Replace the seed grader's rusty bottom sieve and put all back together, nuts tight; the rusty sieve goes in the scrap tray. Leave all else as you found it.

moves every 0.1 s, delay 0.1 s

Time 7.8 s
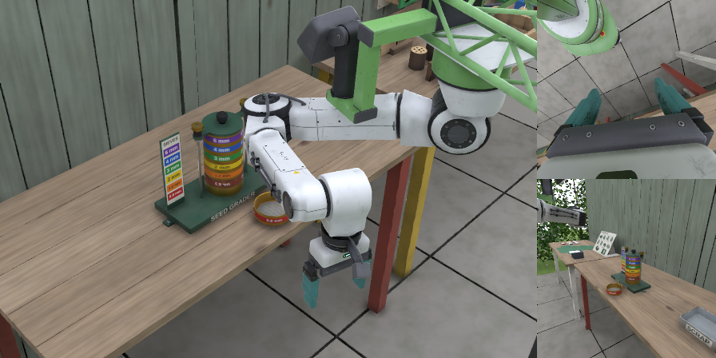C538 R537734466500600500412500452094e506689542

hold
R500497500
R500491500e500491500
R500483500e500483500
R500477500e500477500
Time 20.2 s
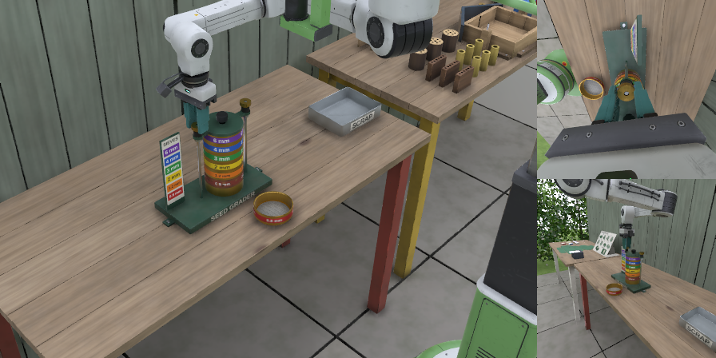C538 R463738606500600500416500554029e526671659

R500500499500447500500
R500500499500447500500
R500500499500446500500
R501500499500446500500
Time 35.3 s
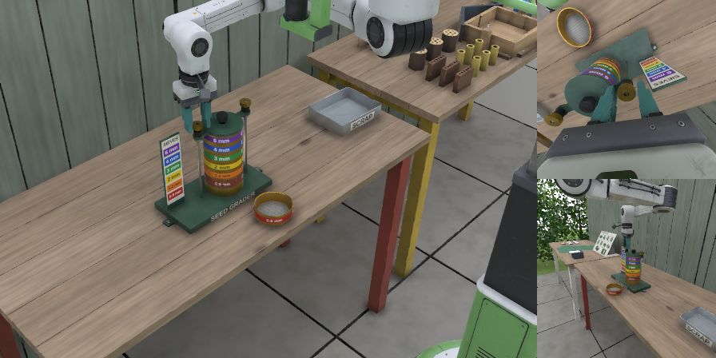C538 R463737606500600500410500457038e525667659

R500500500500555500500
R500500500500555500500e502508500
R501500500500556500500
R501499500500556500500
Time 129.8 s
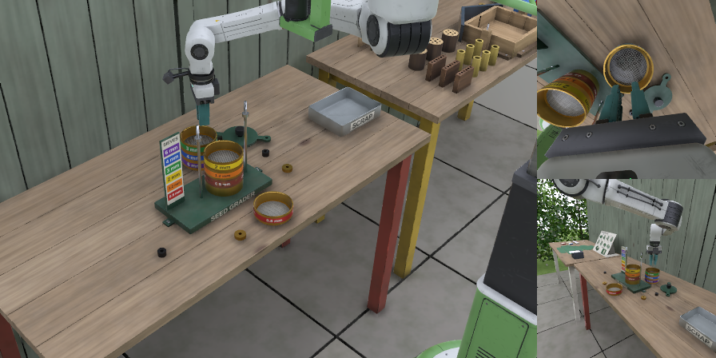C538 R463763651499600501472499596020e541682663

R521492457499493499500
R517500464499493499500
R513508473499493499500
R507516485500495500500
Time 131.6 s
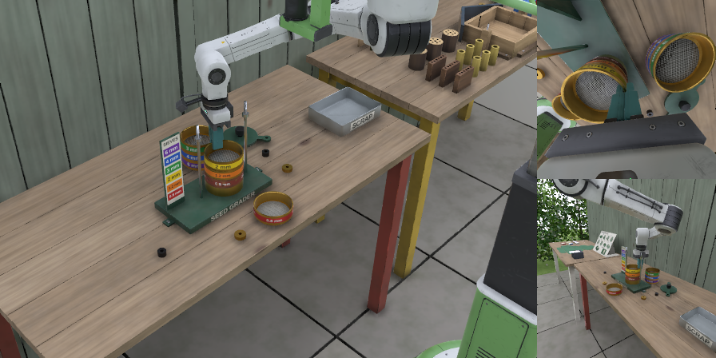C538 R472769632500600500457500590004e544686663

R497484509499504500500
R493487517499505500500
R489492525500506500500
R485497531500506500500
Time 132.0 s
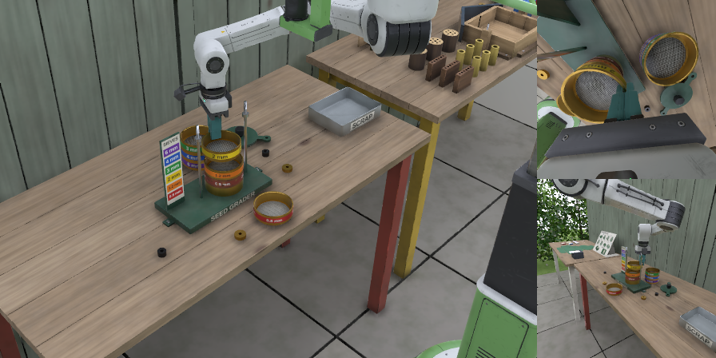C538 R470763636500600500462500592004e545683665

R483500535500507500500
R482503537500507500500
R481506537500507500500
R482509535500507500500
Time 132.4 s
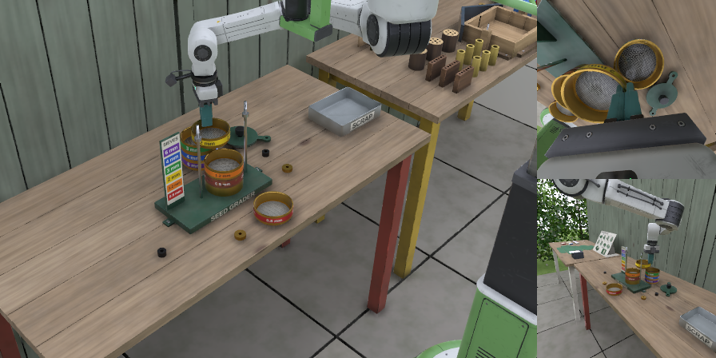C538 R463763651500600500471500596004e542682664

R485510532501506500500
R489512524501505501500
R492513516500504501500
R496512508
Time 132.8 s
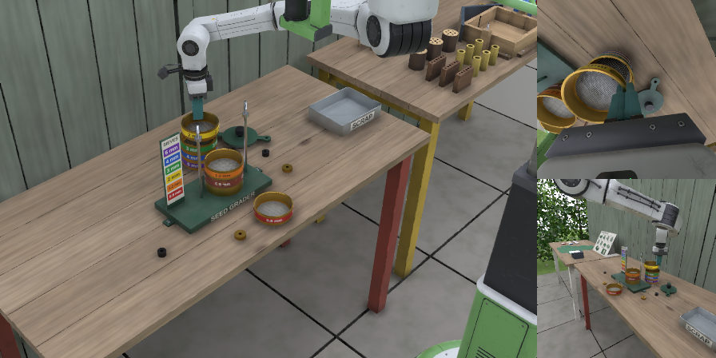C538 R456767665500600500480500598004e535684660

R499510502
R500508500
R500506500
R500503499
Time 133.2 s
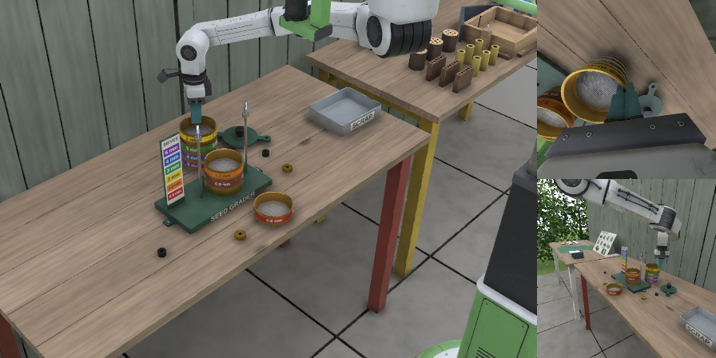C538 R455772667500600500482500598004e533687658

R500502499
hold
hold
R500499500
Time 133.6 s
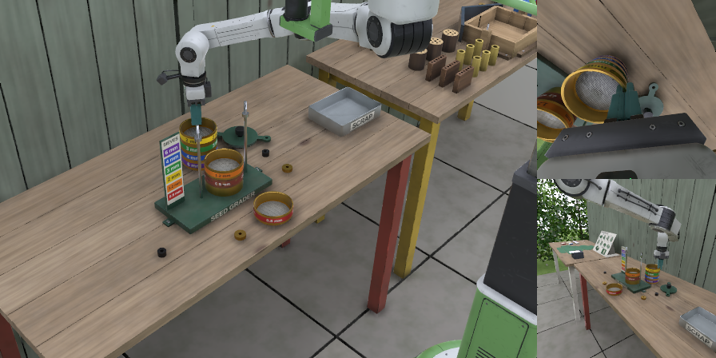C538 R455773667500600500482500598004e533687658

hold
hold
hold
R500500500500500500516
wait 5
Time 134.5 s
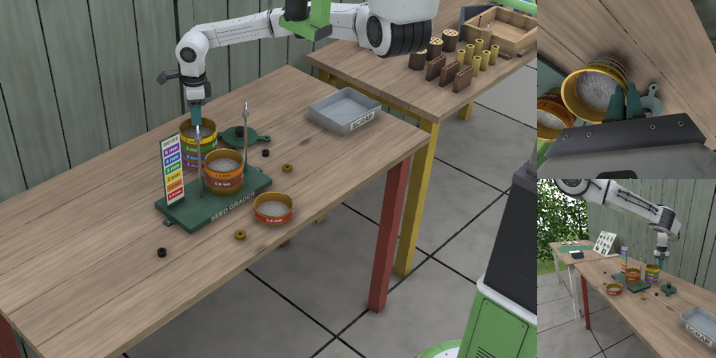C538 R455773667500600500482500598013e533687658

hold
hold
R501496500
R501488500
R501480498
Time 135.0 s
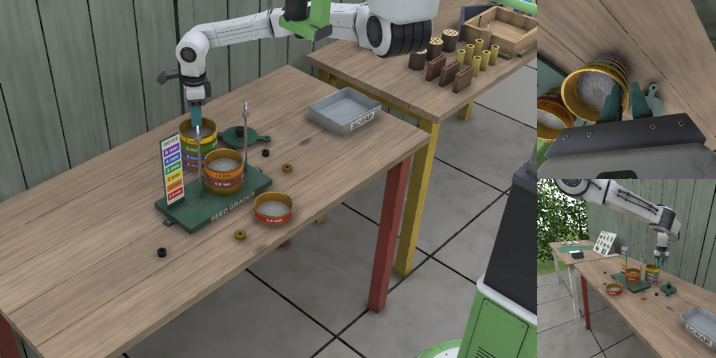C538 R455773667500600500482500598020e533687658

R502476494500498500500
R506478487500497500500
R512484477500495500500
R517492466500494500500
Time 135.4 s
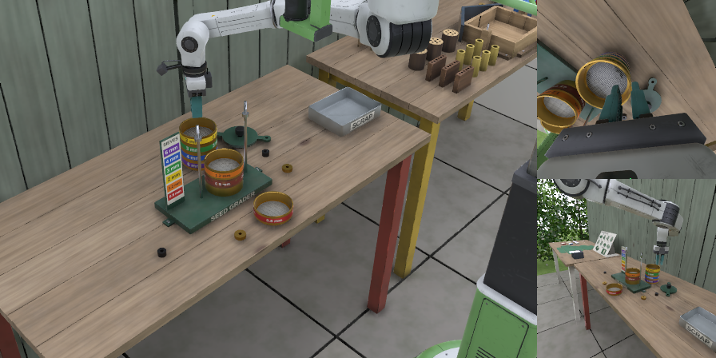C538 R456764664500600500480500598020e536682661

R520498459500493499500
R521503456500492499500
R521508456500492500500
R520512459499493500500
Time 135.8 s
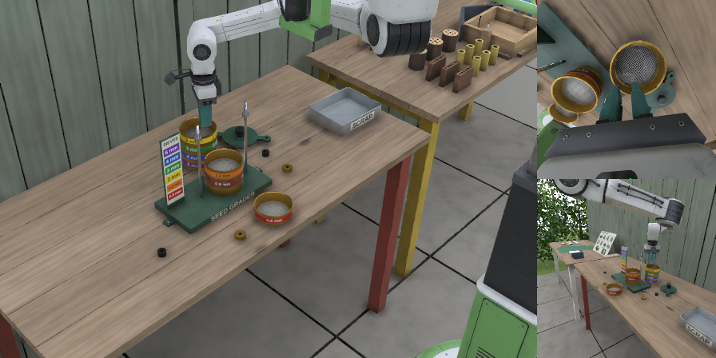C538 R465762647500600501469499595020e542681664

R517517465499493499500
R511520476500494500500
R505522488500496500500
R501521497500497500500
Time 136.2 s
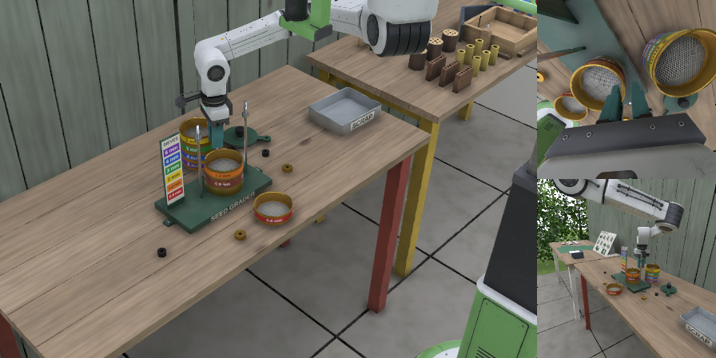C538 R472769633500600500460500592020e544685664

R499515501
R500508500500499500480e501508497
R500504500
hold
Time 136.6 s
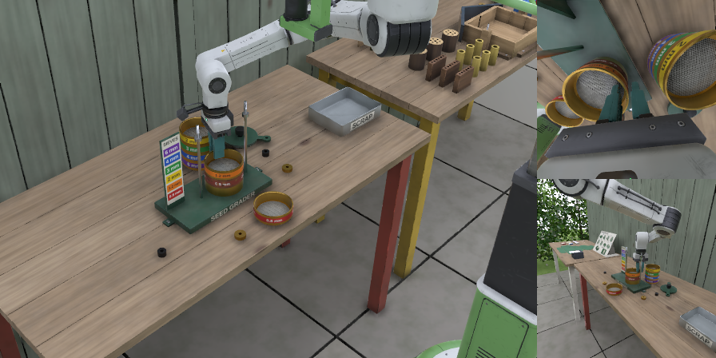C538 R472776632500600500457500590020e544689662

R500500500
hold
hold
hold
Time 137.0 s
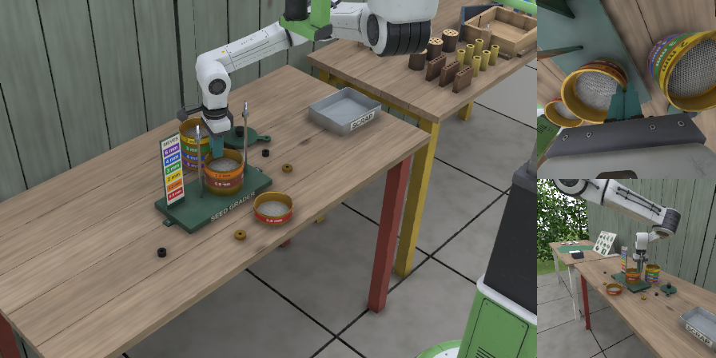C538 R472777632500600500457500590005e544689662

hold
hold
R500494500
R500486501500501500500
R498476506499502500500
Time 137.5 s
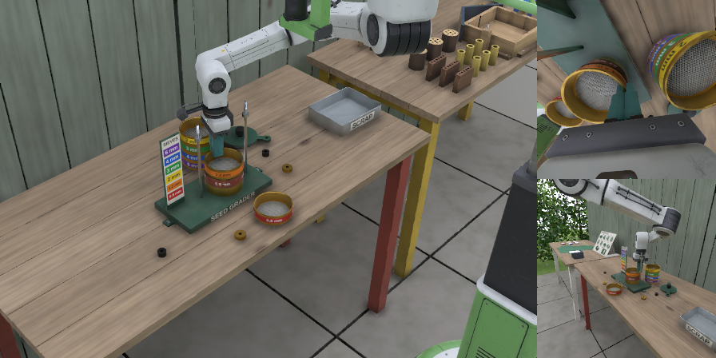C538 R472775632500600500457499590004e544689662

R495468513499504500500
R490467523500506499500
R485470532500507500500
R481479541500508500500
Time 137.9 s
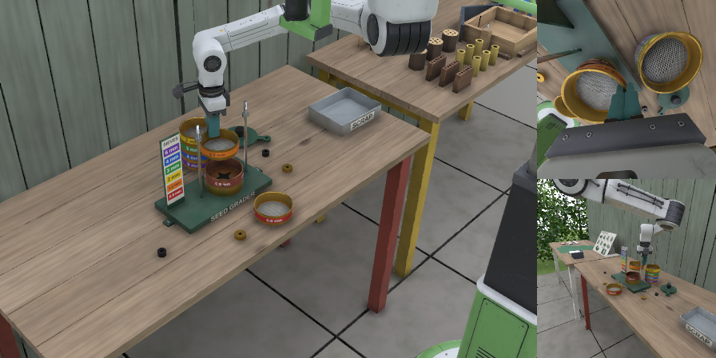C538 R469762640500600500463500593004e544682665

R478488546500509500500
R476498547500509500500
R478504544500508500500
R484510533501507501500
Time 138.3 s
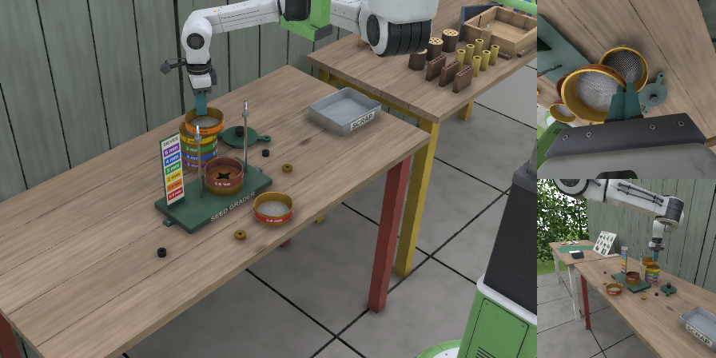C538 R459759659501600499476501597004e539679664

R491513520501505501500
R496513509
R499511502500501500500
R500508499
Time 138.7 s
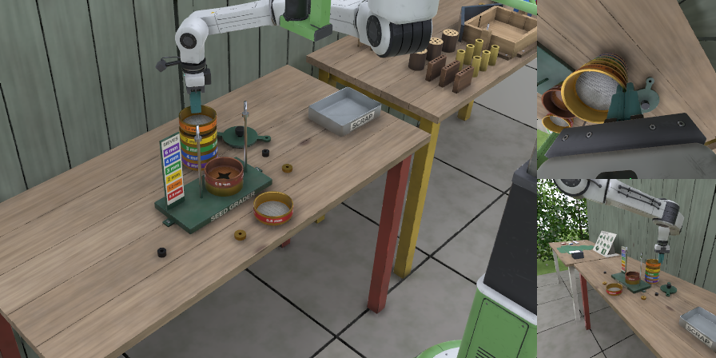C538 R455764667500600500482500598004e534681661

R500505499
R500504500
R501503500
hold
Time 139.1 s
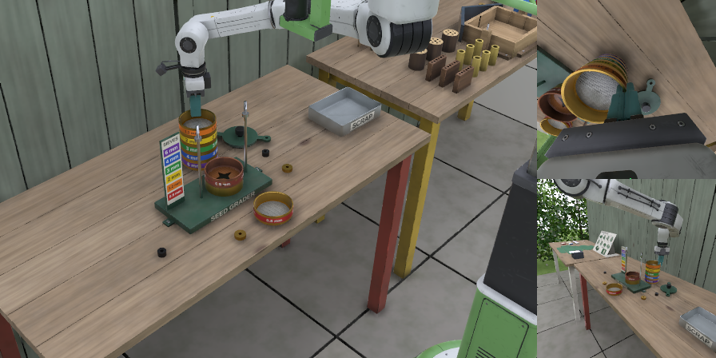C538 R455766667500600500482500598004e534683660

hold
R500499500
hold
hold
hold
R500500500500500500516
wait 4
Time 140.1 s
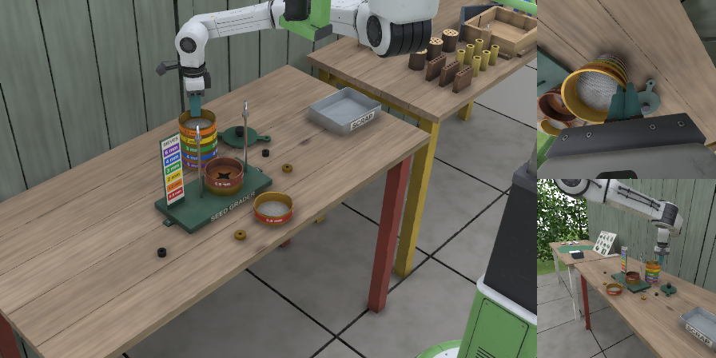C538 R455766667500600500482500598007e534683660

hold
R500499499
R501492499
R501483499500499500500
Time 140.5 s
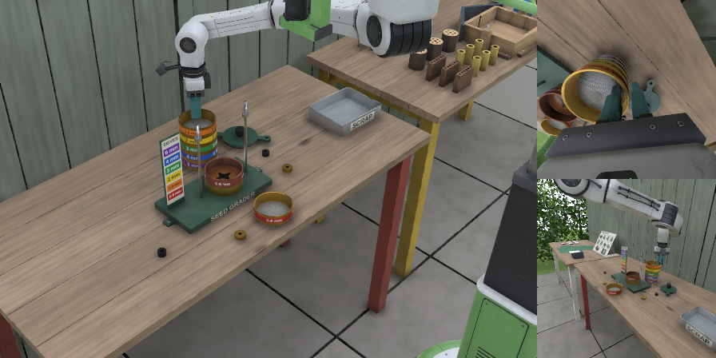C538 R455766667500600500482500598020e534683660

R503477497500495500500
R505475492500490500500
R511477481500485500500
R519480471500482500500
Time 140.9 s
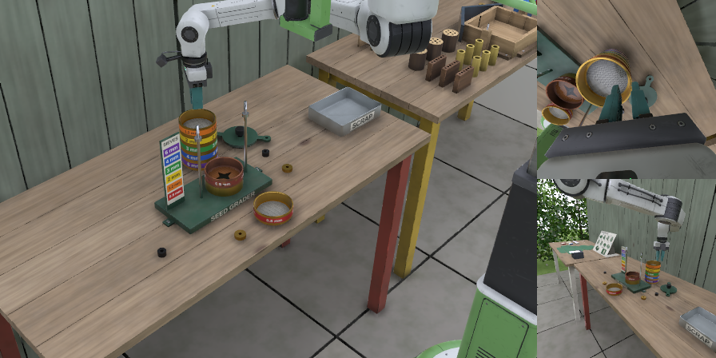C538 R457756664500600500472500596020e536678663

R525485462500481500500
R529489458500481500500
R531494455500481499500
R531497454499481499500
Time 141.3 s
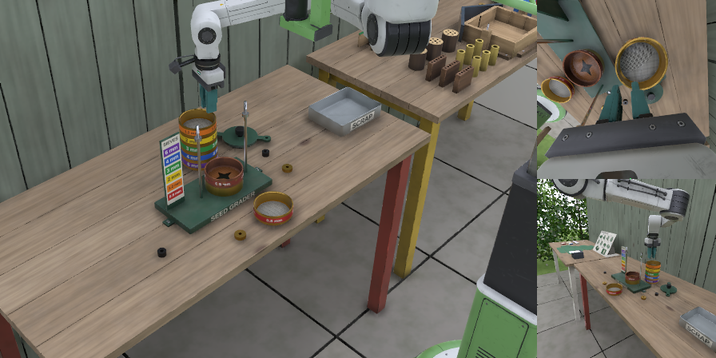C538 R468750648499600501446499584020e545673667

R531502454499481499500
R531507454500481500500e508505501
R528513456500482500500e504510499
R526520460499483499500
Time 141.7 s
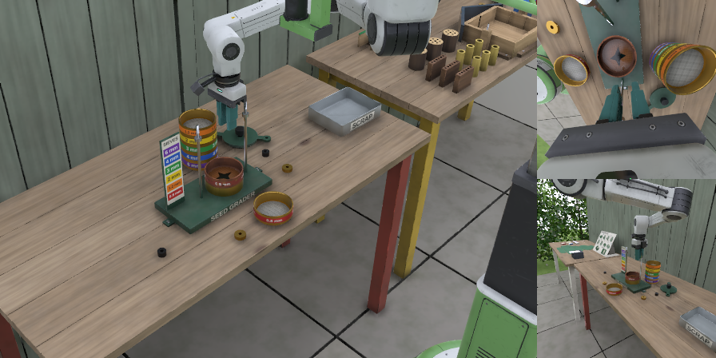C538 R481752628499600501425499566020e550673669

R520529468499487499500
R513537475500491500500
R505542484500497500500
R498543491499502500500
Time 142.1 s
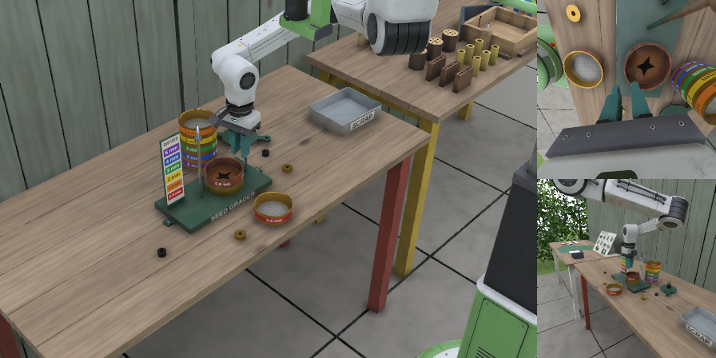C538 R489766615500600500414500551020e549680667

R496538496500504500500
R496529499500505500500
R498519500e501515494
R499512501500502500480
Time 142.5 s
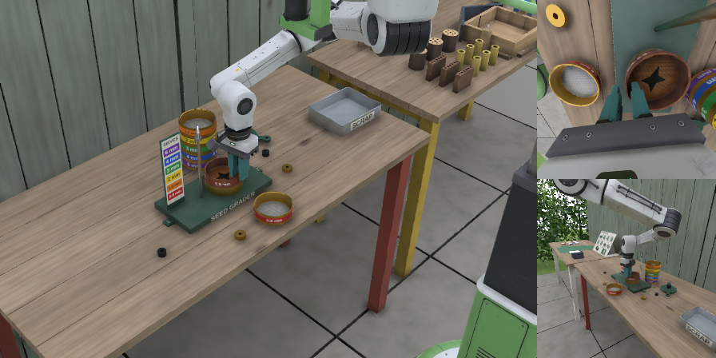C538 R487781614500600500417500556020e546690662

R500506500
R500502500
hold
hold
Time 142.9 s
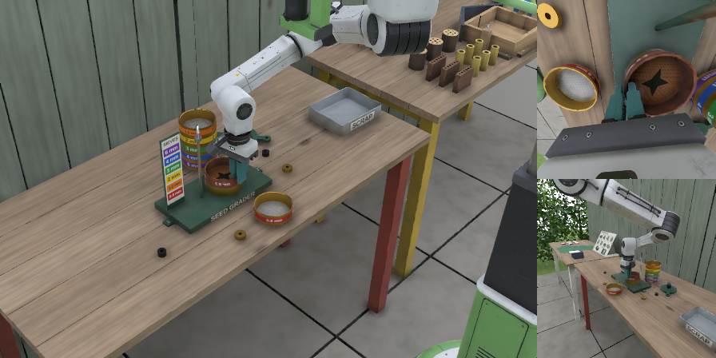C538 R487784614500600500418500557005e547693661

hold
hold
hold
R500494500
R501488499
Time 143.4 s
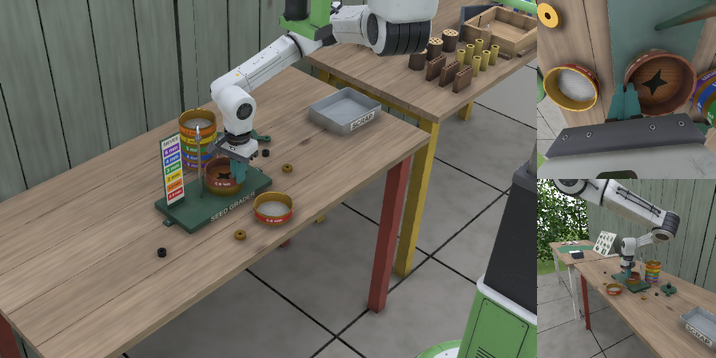C538 R487784614500600500418500557003e547693661

R504483496500502500500
R508482492500504501500
R518485488500506500500
R527488485500507500500
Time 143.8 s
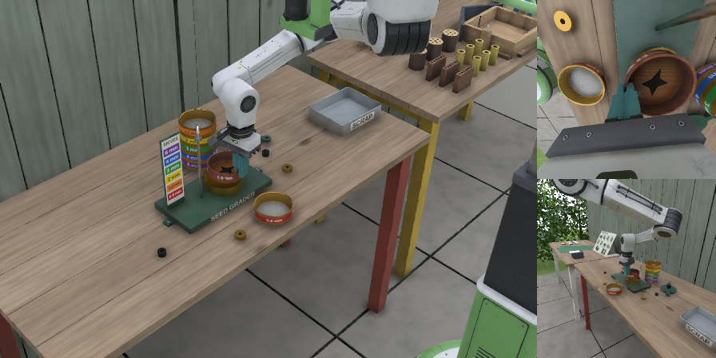C538 R490777611500600500420500561003e548690663

R534491487500509500500
R538493493500511500500
R540496503500513500500e539502506
R539498514500514500500e547499506
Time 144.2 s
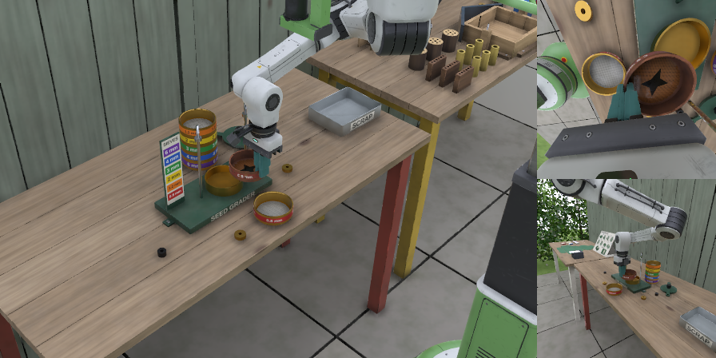C538 R505773607500600500430500572003e557690665

R538499525500515500500e553492506
R536499534500516499500e555486504
R534500540500517499500e556484501
R531501545500517500500
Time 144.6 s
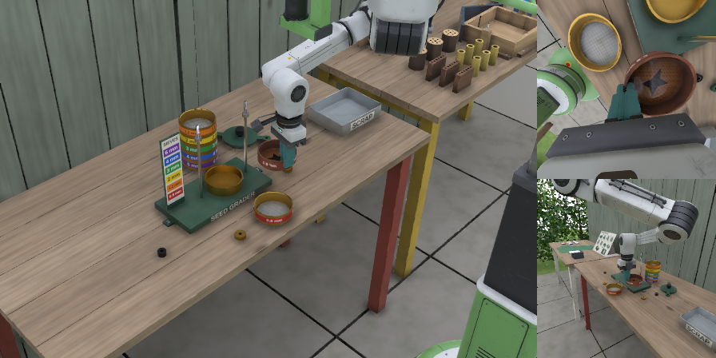C538 R521773619500600500449500586003e579687668

R529502547500516500500
R527502547501515500500
R526502548501515500500
R525502549500514500500e536489489
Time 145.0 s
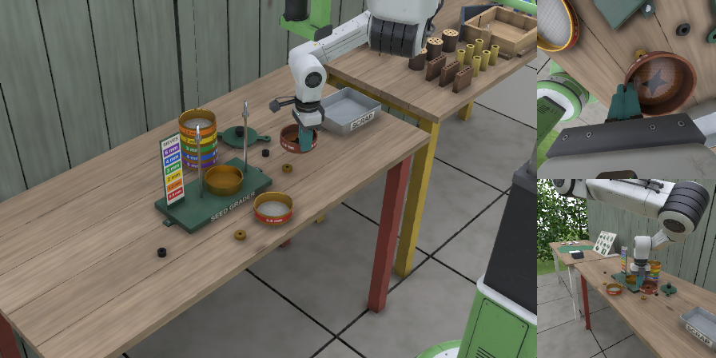C538 R534774640500600500471500596003e601679666

R525502549500514500500e531491489
R525502549501513500500e524490491
R524502549501512500500e518493492
R523503550501511500500e516497492
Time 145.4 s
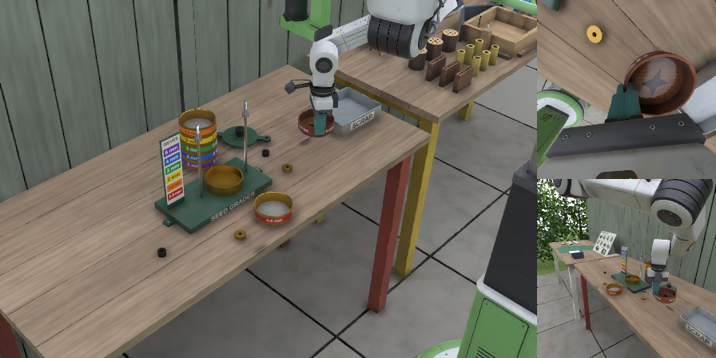C538 R544775661500600500491500600003e614674662

R523503549501511500500
R523502548501510500500
R523502547500509500500
R522503545500509500500
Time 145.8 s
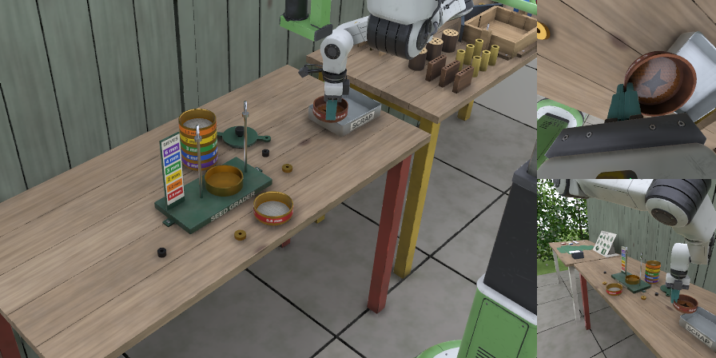C538 R554777683500600500507500600003e620673659

R520503540501508500500
R517502535501507500500
R514501528501506500500
R510501520501505500500
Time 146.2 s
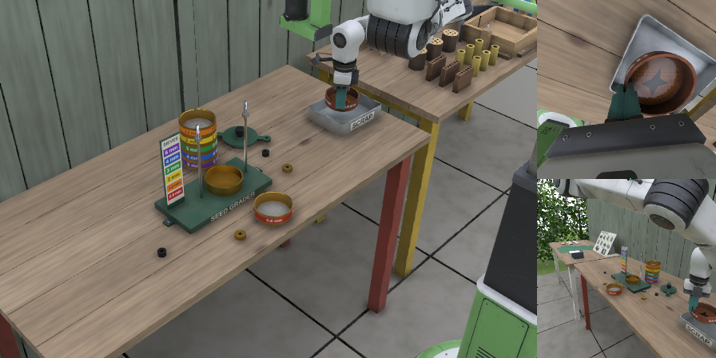C538 R563778700500600500519500598003e620676658

R506500512501505500500
R504500507500504500500
R502500504
hold
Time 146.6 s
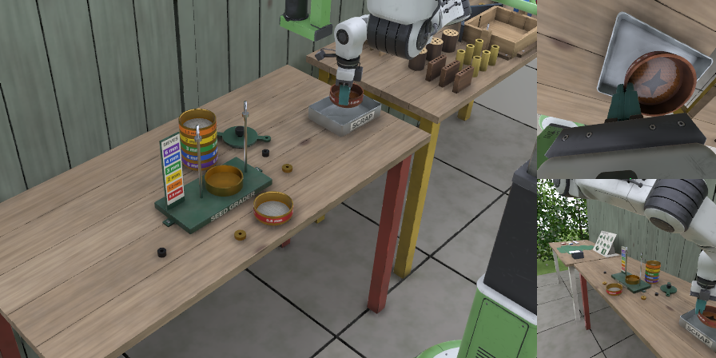C538 R565778705500600500525500597003e619677658

R500499500
hold
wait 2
R500506499
R500513499
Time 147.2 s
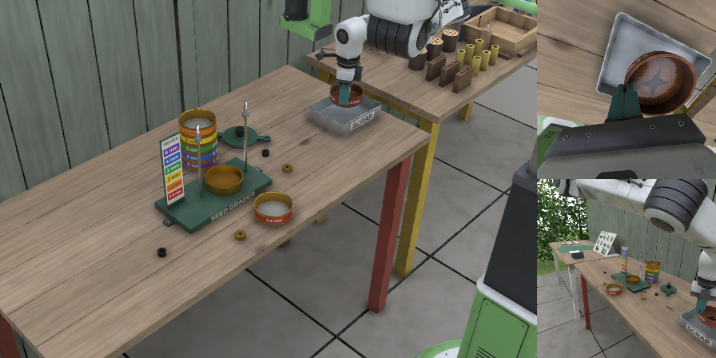C538 R565778705500600500525500597003e619677658

R499518498
R498519499
R499520499
R499519499
